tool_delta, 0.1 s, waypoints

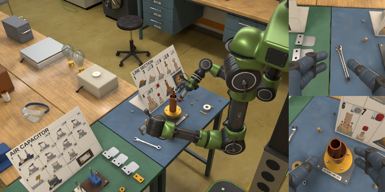R 156 1126 1284, -61 78 14, 21 -2 98, 62, tips 0 -40 146, 12 38 147, -12 39 147. L -32 1117 1019, -44 77 47, 73 0 68, 34, tips 0 27 145, 12 -25 147, -12 -25 146. Base. Camera 2200, -2 66 75, 100 4 0

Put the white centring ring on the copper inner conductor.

R500504471500502485501t500500500i500501500m500500500 L500501500500500499501t500501500i500499499m500500500 B500500500
